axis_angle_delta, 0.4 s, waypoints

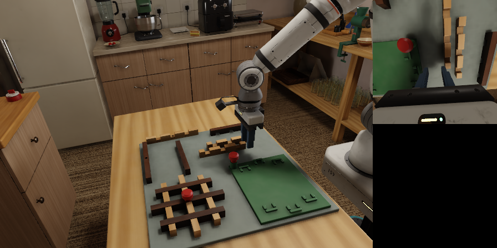R 445 -123 69, 0 0 -100, 0 -100 0, 32. Base. Camera 744 516 554, -14 -85 -51, -97 21 -9

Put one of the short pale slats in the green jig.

position: 4.1 -3.4 0.0; rotation: -0.90 -0.43 0.00 0.1; gripper: 2.8
base: 0.0 0.0 0.0
